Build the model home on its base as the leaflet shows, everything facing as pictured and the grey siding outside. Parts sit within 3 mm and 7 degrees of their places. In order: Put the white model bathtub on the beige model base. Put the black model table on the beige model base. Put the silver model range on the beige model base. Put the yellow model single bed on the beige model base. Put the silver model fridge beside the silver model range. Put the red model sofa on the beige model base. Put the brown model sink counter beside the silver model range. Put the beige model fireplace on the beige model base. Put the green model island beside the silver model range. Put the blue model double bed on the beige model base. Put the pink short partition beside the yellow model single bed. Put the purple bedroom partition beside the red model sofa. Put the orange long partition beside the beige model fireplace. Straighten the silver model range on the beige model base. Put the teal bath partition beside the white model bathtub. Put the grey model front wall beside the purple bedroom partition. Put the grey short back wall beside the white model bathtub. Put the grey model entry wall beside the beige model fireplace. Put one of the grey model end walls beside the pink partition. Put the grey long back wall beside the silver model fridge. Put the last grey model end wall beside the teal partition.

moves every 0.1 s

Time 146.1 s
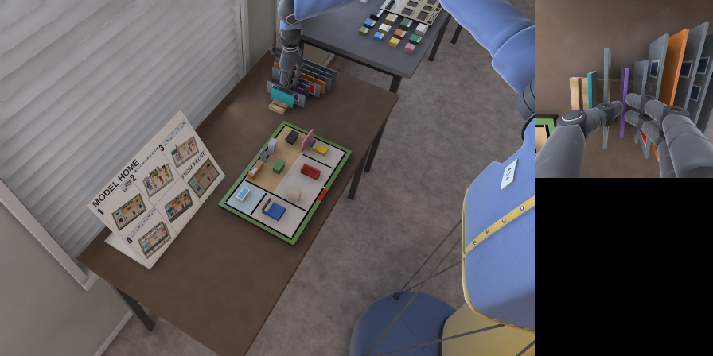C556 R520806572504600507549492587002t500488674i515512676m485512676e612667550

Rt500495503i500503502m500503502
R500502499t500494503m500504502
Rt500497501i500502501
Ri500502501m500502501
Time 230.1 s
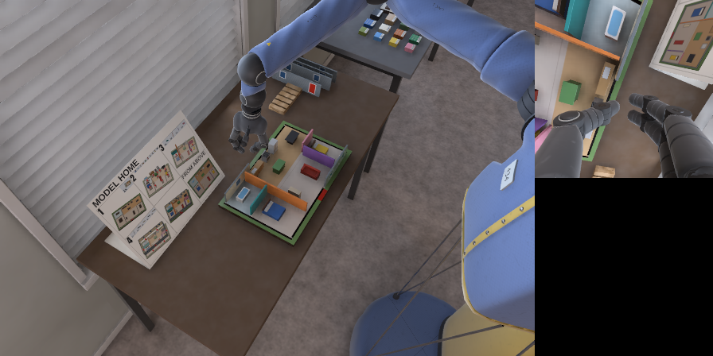C556 R483797485491599504402490518013t500481676i515517678m485517678e576672531

R521498554500481499500
R521499554500482499500e534497521
R520498554500482500500e534495520
R520498555500481500500e532496517
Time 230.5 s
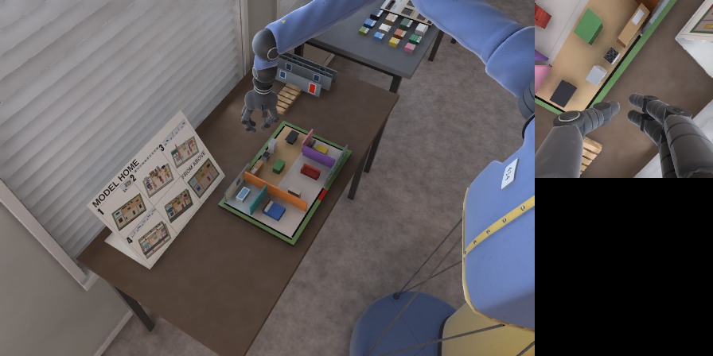C556 R491797510491600501401491489013t500481676i515517678m485517678e592670541

R521498554500481499500e528496514
R520499554500481499500e525497512
R520498554500481500500e525498511
R520498554500481500500e522500509
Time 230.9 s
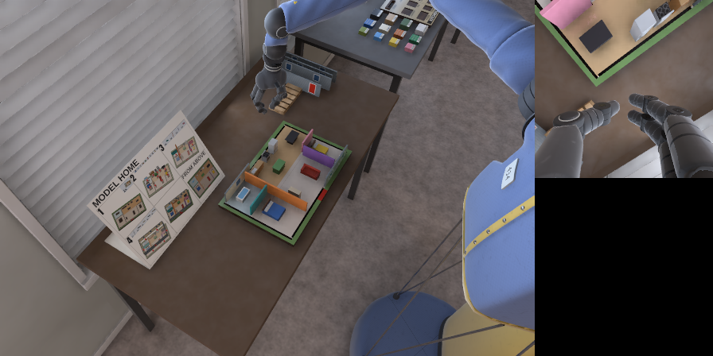C556 R499797535491600497408491461013t500481676i515517678m485517678e605668548

R521498554500482499500e517499507
R520498555500482499500e512498505
R520498554500481500500e507497502
R521500553501481499500
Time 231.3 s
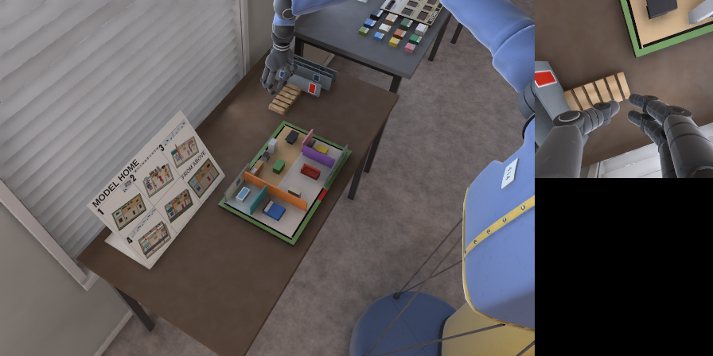C556 R507797560493600494424491436013t500481676i515517678m485517678e612666551

R520499553501482499500
R519500553501482500500e500511501
R518501547501483500500e497513500
R516502538501486499500e489507497
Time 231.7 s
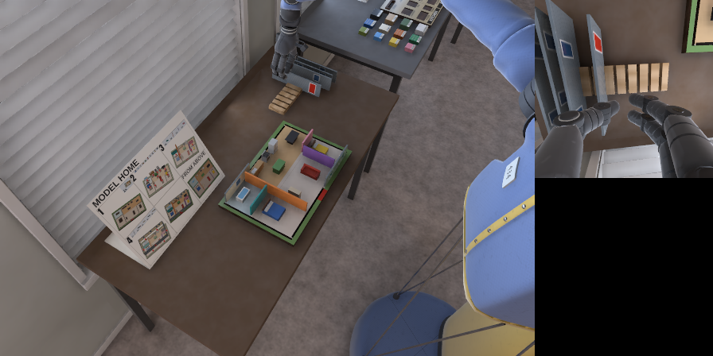C556 R515798582495600493443491418013t500481676i515517678m485517678e614668551

R511502527501490499500
R506503516501494500500
R504503508501497500500
R503501503
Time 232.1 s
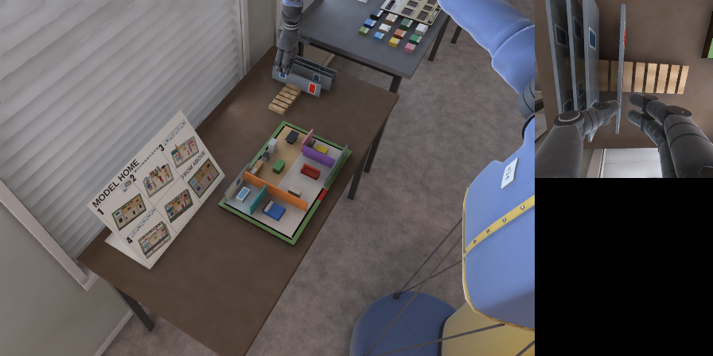C556 R517800590496600493450492414013t500481676i515517678m485517678e612669551

hold
R501499498
hold
hold
hold
